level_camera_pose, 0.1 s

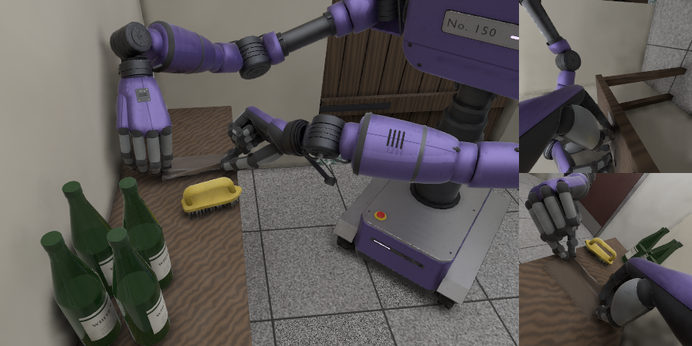R -288 716 871, -7 100 -5, 35 -2 -94, 18, tips 26 60 218, 37 104 219, 7 104 219, -22 105 213, -49 109 191. L -89 718 873, -83 56 -6, 8 2 -100, 0, tips 27 -69 217, 29 -95 219, 12 -79 109, -18 -75 98, -39 -73 89. Camera 748, 0 66 75, 100 0 0
R428679468493600495535498406018t500500500i500500500m500500500r500500500l500500500 L478679468417556494508502400000t500500500i500500500m500500500r500500500l500500500

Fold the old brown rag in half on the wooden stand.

R428680468493600495535497406018 Lt500493498i500505498l501500500
